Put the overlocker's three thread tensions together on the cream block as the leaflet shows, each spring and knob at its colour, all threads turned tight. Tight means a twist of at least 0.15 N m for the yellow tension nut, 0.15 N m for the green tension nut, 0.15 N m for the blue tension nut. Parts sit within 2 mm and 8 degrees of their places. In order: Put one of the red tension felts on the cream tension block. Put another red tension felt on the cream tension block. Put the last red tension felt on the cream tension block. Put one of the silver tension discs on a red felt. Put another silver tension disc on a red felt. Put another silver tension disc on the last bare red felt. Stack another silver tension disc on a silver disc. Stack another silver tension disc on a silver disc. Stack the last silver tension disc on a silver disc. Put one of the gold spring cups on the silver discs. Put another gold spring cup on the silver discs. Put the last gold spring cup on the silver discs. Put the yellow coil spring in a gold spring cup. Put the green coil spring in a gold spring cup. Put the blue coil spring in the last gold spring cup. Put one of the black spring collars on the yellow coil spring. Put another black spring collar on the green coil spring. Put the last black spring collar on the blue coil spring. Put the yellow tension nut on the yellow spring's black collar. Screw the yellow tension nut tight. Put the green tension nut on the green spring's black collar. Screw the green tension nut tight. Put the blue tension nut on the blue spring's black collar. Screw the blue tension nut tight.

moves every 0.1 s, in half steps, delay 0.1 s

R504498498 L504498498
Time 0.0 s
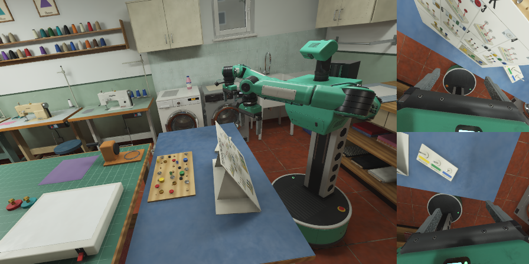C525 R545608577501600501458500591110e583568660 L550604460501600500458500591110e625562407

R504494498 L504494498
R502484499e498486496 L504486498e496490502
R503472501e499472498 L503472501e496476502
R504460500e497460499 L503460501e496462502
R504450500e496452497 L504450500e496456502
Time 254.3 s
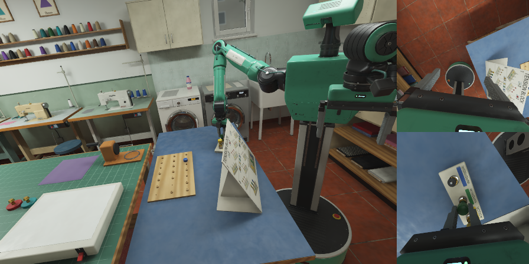C525 R523653539501600500575500434026e539519586 L584564353501600501414500551110e676523352

R503500501500610500500e539540541
R503500501500610500500
R503500501500610500500
R504500500500610500500
R504500500500610500500e536544531
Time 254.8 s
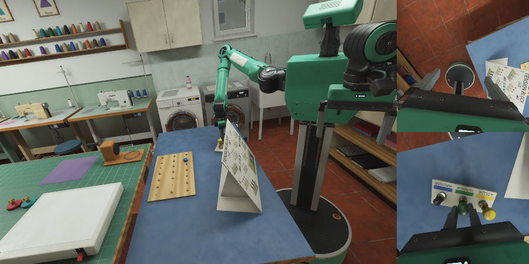C525 R522653539501600500486501401026e549529595 L584564353501600501414500551110e676522352

R504500500500608500500
R504500500500610500500
R504500500500610500500e534546523
R504500500500608500500
R504500500500608500500e535550520
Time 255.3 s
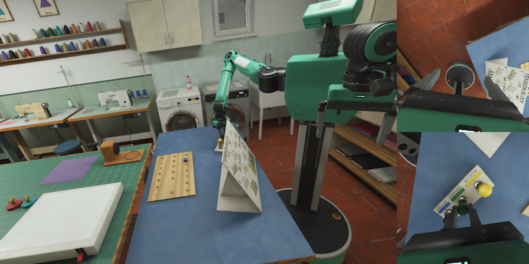C525 R522653539501600500410501457026e559540602 L584565353501600501414500551110e676522352

R504500500500602500500
R504500500500564500500
R504500500500526500500
hold
hold
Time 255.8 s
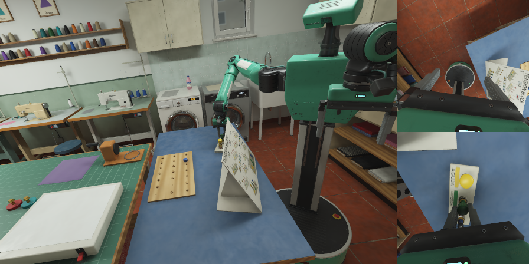C525 R522653539501600501400501505026e564546604 L584564353501600501414500551110e676522352

R504500500500498500510
hold
hold
hold
R503498501500492500500
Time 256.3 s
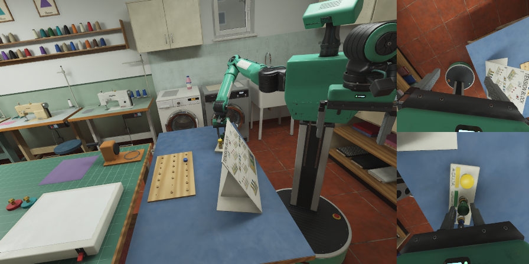C525 R523653539501600501400501504036e563546604 L584564353501600501414500551110e676522352

R503498501500454500500e486486494
R503498501500414500500
R502498499498392501500
R500498500498386501500
R501498502501386502500e461458477
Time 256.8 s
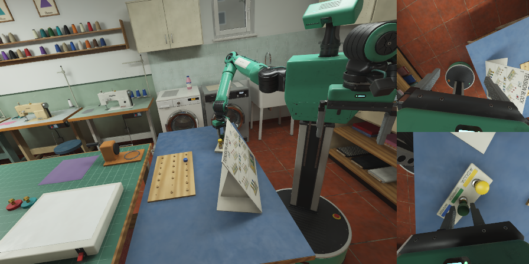C525 R523653539501600500423501437036e556537600 L584564353501600501414500551110e676522352

R503496501501388502500
R503496501500388500500
R503498501500388500500e460462471
R502498499500386500500
R502498499500386500500
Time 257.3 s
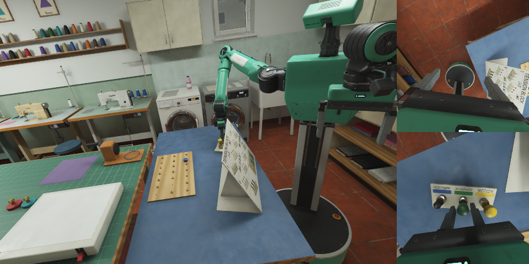C525 R523653539501600501514501401036e546526593 L584564353501600501414500551110e676522352

R501498502500388500500
R501498502500388500500e465470466
R503498501500388500500
R503498501500388500500
R503498501500386500500
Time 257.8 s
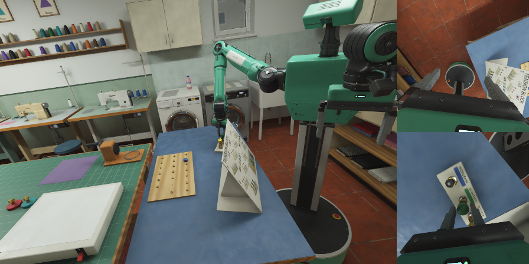C525 R523653539501600501592500460036e536517583 L584564353501600501414500551110e676522352

R503498501500394500500
R503498501500432500500
hold
hold
hold
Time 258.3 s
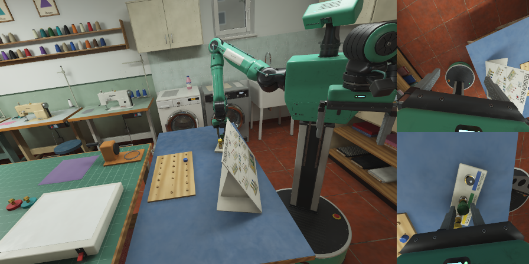C525 R523653539501600501600499510036e532514577 L584565353501600501414500551110e676522352

hold
R502498499500500500464
hold
hold
hold
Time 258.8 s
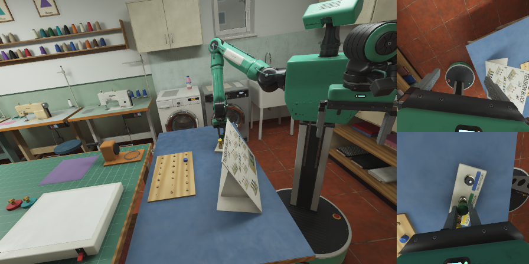C525 R523653539501600501600499510026e531514577 L584564353501600501414500551110e676522352

R500498500498508501500
R500498500498546501500
R501498502499586503500
R501498502501608502500
R503498501501614502500
R503498501499614503500
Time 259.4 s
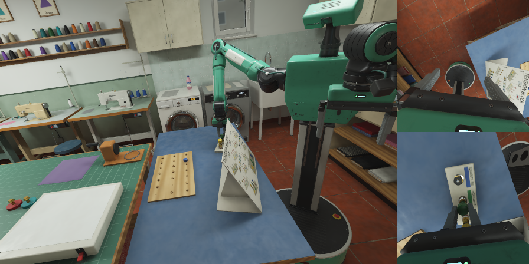C525 R523653539501600501587499450026e539519585 L584564353501600501414500551110e676522352

R503498501499612503500
R503498501500612500500
R503500501500612500500e536542535
R503500501500614500500
R503500501500614500500
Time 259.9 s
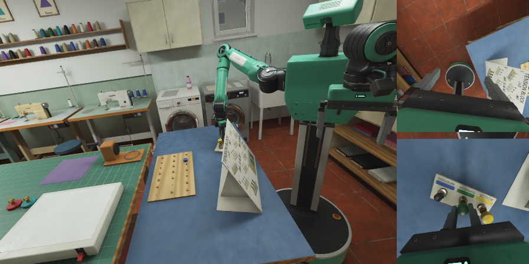C525 R522653539501600501504501400026e549528595 L584564353501600501414500551110e676522352

R503500501500614500500e538544530
R503500501500616500500
R503498501500614500500
R503498501500614500500e536548522
R503498501500614500500
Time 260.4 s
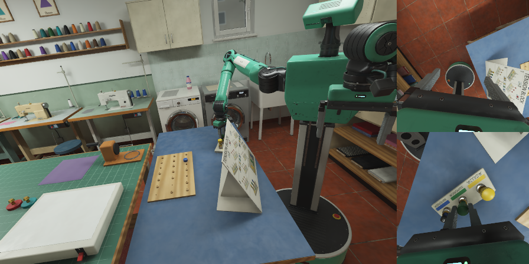C525 R522653539501600500417501444026e559540602 L584564353501600501414500551110e676522352

R503500501500608500500
R503500501500568500500e521534510
R504500500500528500500
hold
hold
